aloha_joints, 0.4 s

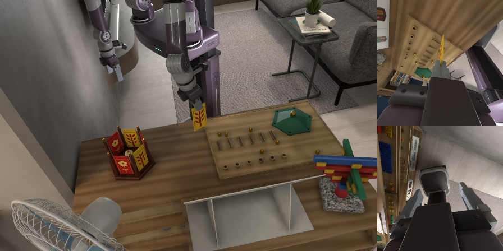R joints -14 21 38 116 1 3 13, 329 -117 170, 0 -1 -100, 0 -100 1, 94. L joints 47 18 28 101 -19 42 -40, 259 475 268, -26 3 -96, -14 -99 0, 3. Torso joints 780. Base. Camera 769 1152 996, -40 -60 -70, -77 63 -10
[0.826, 0.321, 0.486, 1.766, -0.326, 0.740, -0.703, 0.03, -0.237, 0.370, 0.671, 2.031, 0.018, 0.058, 0.219, 1.00, 0.780, 0.000, 0.000, 0.000]

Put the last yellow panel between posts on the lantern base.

[0.652, 0.308, 0.463, 1.759, -0.348, 0.754, -0.830, 0.00, -0.237, 0.369, 0.671, 2.031, 0.018, 0.057, 0.219, 1.00, 0.780, 0.000, 0.000, 0.000]
